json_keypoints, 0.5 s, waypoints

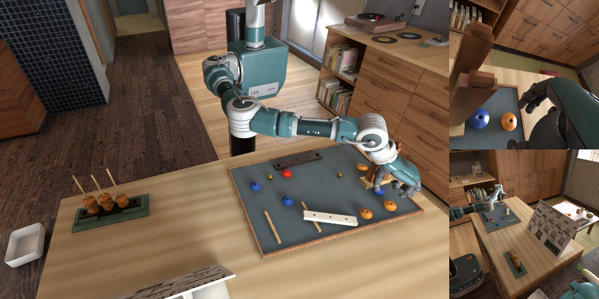R 663 160 879, 1 1 -100, 58 81 1, 46, tips 15 16 125, 24 77 126, 7 78 125, -10 41 66, -21 39 59. Base. Camera 980 -398 1444, -74 20 -64, 30 95 -6
{"arm": {"points": [662.2, 158.4, 998.6, 643.9, 132.9, 878.2, 682.1, 186.5, 879.0], "thumb": [15.0, 16.5, 124.8], "index": [24.2, 76.9, 125.6], "middle": [6.8, 77.6, 125.3], "ring": [-9.9, 40.6, 65.9], "little": [-21.5, 39.2, 59.2]}, "base": [0.0, 0.0, 0.000]}

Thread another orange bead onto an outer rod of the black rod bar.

{"arm": {"points": [665.6, 167.5, 993.2, 648.2, 142.1, 872.6, 686.1, 196.5, 873.9], "middle": [6.8, 76.9, 126.0], "ring": [-9.9, 40.7, 65.2], "little": [-21.3, 39.3, 59.2]}, "base": [-0.1, -0.2, 0.000]}
